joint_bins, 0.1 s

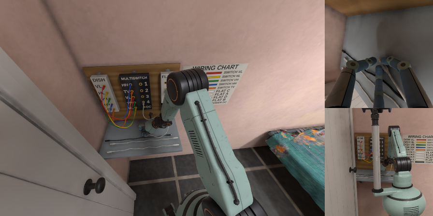R joints 3 40 114 105 36 26, 535 113 864, 43 54 -72, -44 -57 -69, 12, tips 0 -15 146, 12 7 147, -12 7 146. Torso joints 288. Base. Head -25 43. Camera 47 175 1544, 66 -31 -69, -42 -91 0

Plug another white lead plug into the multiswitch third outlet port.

129 127 129 127 128 128 37 128 128 128 128 128 128 128 128 128 128 128 128 128 128 128
